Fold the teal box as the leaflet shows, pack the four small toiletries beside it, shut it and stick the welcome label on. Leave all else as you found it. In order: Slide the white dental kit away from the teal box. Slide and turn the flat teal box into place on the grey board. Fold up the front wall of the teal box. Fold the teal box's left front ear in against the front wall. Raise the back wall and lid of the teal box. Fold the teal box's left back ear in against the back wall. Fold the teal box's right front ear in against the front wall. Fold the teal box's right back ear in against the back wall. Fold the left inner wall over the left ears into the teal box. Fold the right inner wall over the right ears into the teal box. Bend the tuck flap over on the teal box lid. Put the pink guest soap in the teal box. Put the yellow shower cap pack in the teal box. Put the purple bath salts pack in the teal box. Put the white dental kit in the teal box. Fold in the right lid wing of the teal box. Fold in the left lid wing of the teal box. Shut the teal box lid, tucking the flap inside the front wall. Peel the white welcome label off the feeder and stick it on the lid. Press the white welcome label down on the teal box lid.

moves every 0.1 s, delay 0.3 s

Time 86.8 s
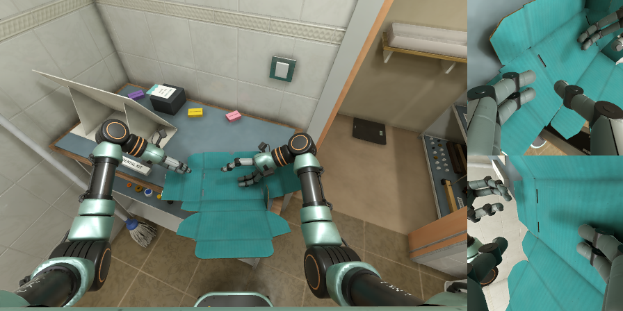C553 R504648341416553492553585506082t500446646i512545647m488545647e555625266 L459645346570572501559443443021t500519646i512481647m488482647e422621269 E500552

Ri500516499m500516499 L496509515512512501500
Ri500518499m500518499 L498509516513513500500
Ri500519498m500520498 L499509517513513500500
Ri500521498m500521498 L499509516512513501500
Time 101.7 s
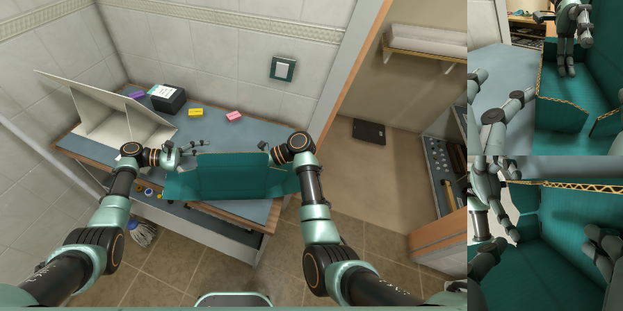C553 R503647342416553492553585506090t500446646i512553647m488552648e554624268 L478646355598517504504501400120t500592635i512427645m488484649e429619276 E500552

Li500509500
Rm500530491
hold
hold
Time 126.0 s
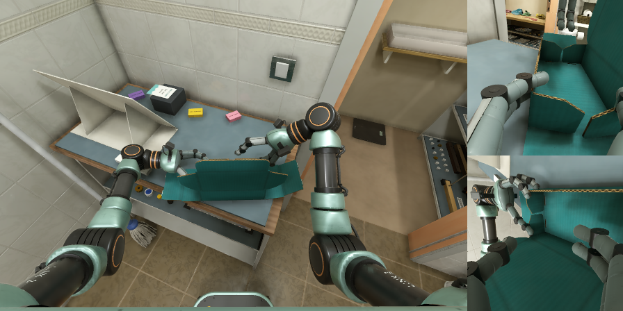C553 R517627343427568501568573504066t500458646i512541646m488541646e559622273 L478647353599516502503495400086t500591636i512496645m488478650e429619275 E500552

R527507477506501488500
R520509472505501488500
R517510470505502488500
R516510470504502489500
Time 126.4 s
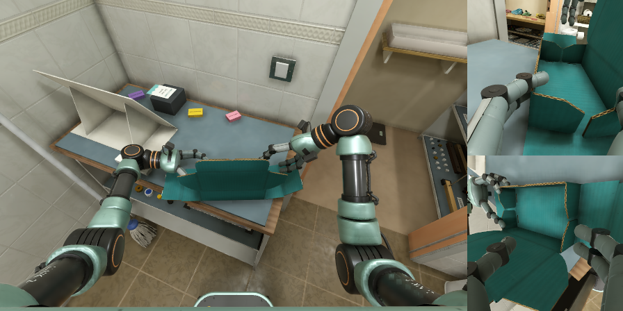C553 R535627338439579509579561509069t500457645i512542646m488542646e573624267 L478647353599517502503495400086t500591636i512496645m488478650e429619275 E500552

R515510472504501490500
R509507483502501494500
R504503498500500498500
R509501518496499501500
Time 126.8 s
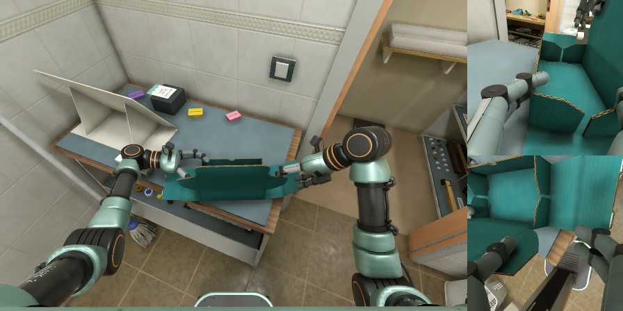C553 R543631327452586516588547511069t500456645i512542646m488542646e579628253 L478647353599516502503495400086t500591636i512496645m488478650e429619276 E500552

R517501533493499503500
R521505541492499503500
R520512541491499502500
R515522535491500500500
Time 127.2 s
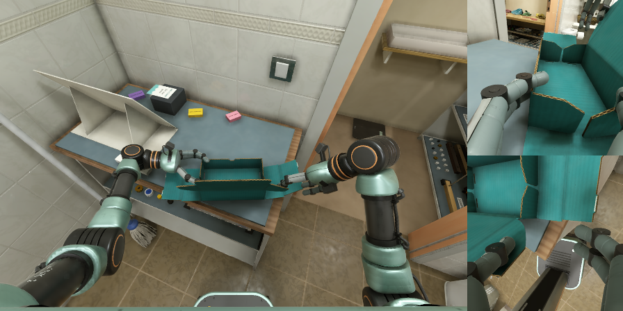C553 R548633324458589518591541511070t500455645i512542646m488542646e583628251 L478647353599517502503495400087t500590636i512496645m488478650e429619276 E500552

R508530526493500499500
R502537518494500498500
R498539512495500497500
R497526507497500497500
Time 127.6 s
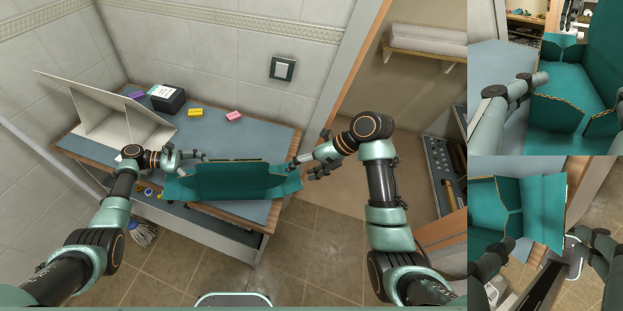C553 R556638339455589505589545506070t500456645i512542646m488542646e586622265 L478647353599517502503495400087t500591636i512496645m488478650e429619275 E500552

hold
hold
hold
hold
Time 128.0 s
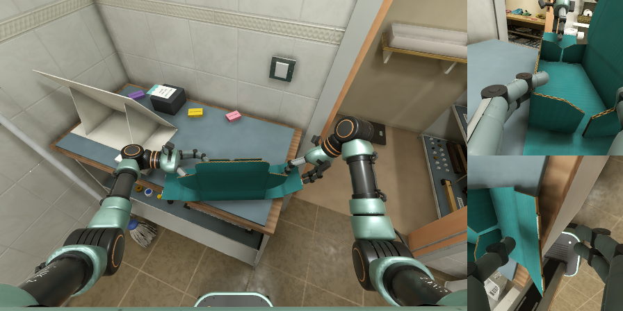C553 R556652344457590498590543503069t500456646i512542646m488542646e580622269 L478647353599517502503495400086t500591636i512496645m488478650e429619275 E500552

hold
R499500501
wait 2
R485501500500501500500
R473498499
R475486499501500502500
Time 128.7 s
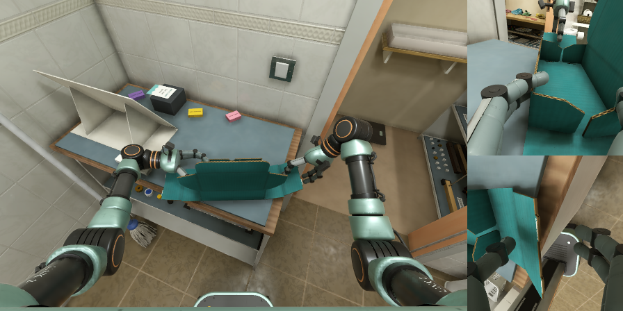C553 R557652344458591499591542503069t500456646i512542646m488542646e580622269 L478647353599517502503495400087t500591636i512496645m488478650e429619276 E500552

R484472500502500504500
R486467500504500506500
R483469499506500507500
R478472499505499508500
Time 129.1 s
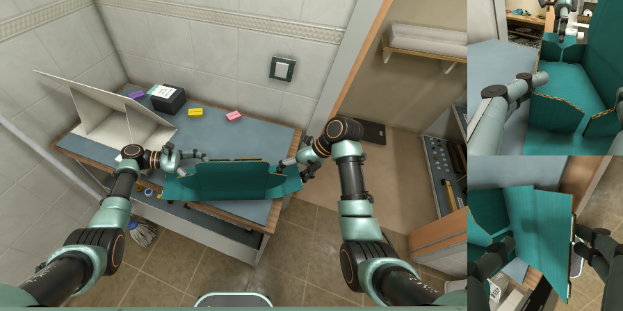C553 R549650343457590500590543503069t500456646i512542646m488542646e574623269 L478647353599516502503495400086t500591636i512496645m488478650e429619276 E500552

R474475499503499510500
R472479500500499510500
R470483501498499511500
R468488502497499510500
